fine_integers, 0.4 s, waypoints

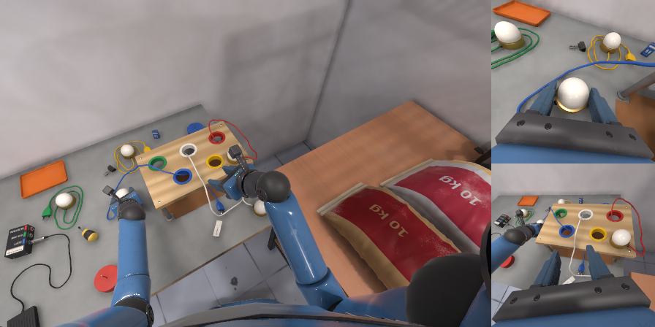R 483 12 1130, 58 53 -62, 67 -74 0, 50. L 600 399 890, 69 44 -57, 54 -84 0, 61. Base. Head -8 55. Camera 102 -10 1733, 57 -8 -82, -14 -99 0
48279,1239,113030,-23977,-9248,-11702,4955,59984,39948,89035,-24698,-7278,-12936,6113,0,0,0,-1386,9590

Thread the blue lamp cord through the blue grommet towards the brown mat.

48311,1246,113094,-23972,-9247,-11707,4956,59755,39704,87695,-24701,-7264,-12955,7813,6,8,-2,-1387,9579
